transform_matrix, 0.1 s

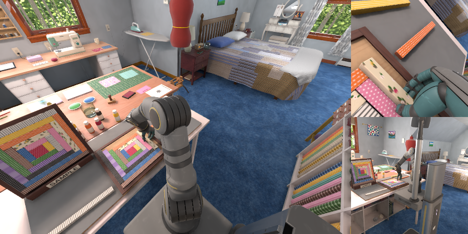R 438 -127 39, 0 34 -94, 0 -94 -34, 18, tips 13 24 104, 20 54 105, 6 54 105. Base. Camera -4 99 670, 49 -52 -70, -73 -69 0
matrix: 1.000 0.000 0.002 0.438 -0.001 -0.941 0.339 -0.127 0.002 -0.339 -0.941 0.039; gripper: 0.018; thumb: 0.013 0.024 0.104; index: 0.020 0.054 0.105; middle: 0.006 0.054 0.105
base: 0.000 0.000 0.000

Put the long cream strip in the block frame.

matrix: 1.000 0.000 0.000 0.437 0.000 -0.941 0.339 -0.126 0.000 -0.339 -0.941 0.038; gripper: 0.003; thumb: 0.013 0.029 0.103; index: 0.020 0.051 0.105; middle: 0.006 0.051 0.105
